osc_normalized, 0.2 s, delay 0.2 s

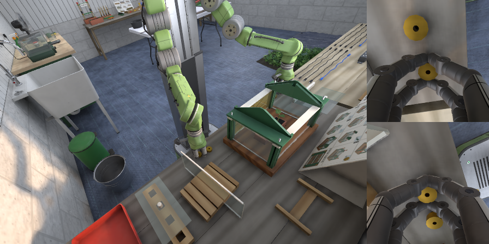R 367 -311 18, 0 0 -100, -92 40 0, 0, tips 19 -3 145, 18 3 145, -18 2 145, -18 -5 146. L 372 333 19, 0 0 -100, -97 23 0, 0, tips 19 5 146, 18 -6 146, -18 -4 145, -18 2 145. Base. Camera 753 -567 661, -64 36 -68, 61 78 -17

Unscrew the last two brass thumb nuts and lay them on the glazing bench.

[0.000, 0.000, 0.000, 0.000, 0.000, 0.000, 0.64, 0.003, -0.026, 0.002, 0.000, 0.027, 0.001, 0.000, 0.023, 0.002, 0.000, -0.028, 0.003, 0.000, 0.000, 0.000, 0.000, 0.000, 0.000, 0.66, 0.002, 0.017, 0.002, 0.000, -0.022, 0.008, 0.000, -0.025, 0.002, 0.000, 0.028, 0.005, 0.000, 0.000, 0.000]
